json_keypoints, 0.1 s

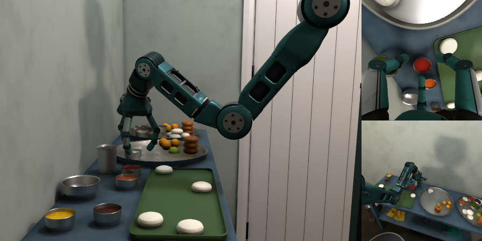R 556 -99 84, 1 0 -100, -74 67 -1, 65, tips 0 -41 152, 36 21 153, -35 20 153. Base. Camera 343 953 323, 8 -99 -15, -100 -8 1
{"arm": {"points": [555.0, -98.8, 204.3, 587.2, -128.0, 84.6, 524.1, -70.6, 84.0], "thumb": [0.0, -40.7, 152.3], "index": [35.7, 20.6, 152.6], "middle": [-35.4, 20.4, 152.8]}, "base": [0.0, 0.0, 0.000]}

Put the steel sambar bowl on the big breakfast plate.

{"arm": {"points": [551.5, -45.5, 202.2, 582.8, -74.1, 82.2, 519.9, -16.6, 82.3], "thumb": [0.0, -40.8, 152.3], "index": [35.8, 20.8, 152.5], "middle": [-35.0, 20.3, 152.7]}, "base": [-0.2, 0.0, 0.000]}
